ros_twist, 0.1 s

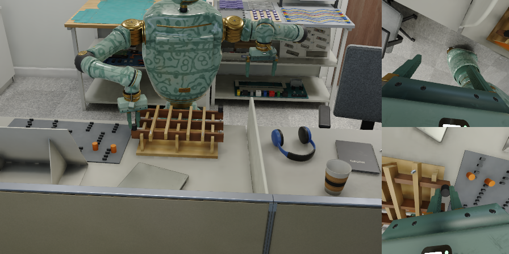R 550 -253 132, 0 0 -100, 21 -98 0, 20. L 333 327 234, 0 0 -100, 0 -100 0, 110. Base. Camera 2011 -215 1007, -84 11 -52, 13 99 1

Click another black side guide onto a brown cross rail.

right_twist: {linear: {x: -0.006, y: -0.006, z: -0.029}, angular: {x: 0.00, y: 0.00, z: 0.00}}
right_gripper: {position: 0.000}
left_twist: {linear: {x: 0.000, y: 0.000, z: 0.000}, angular: {x: 0.00, y: 0.00, z: 0.00}}
left_gripper: {position: 0.110}
cmd_vel: {linear: {x: 0.000, y: 0.000}, angular: {z: 0.00}}
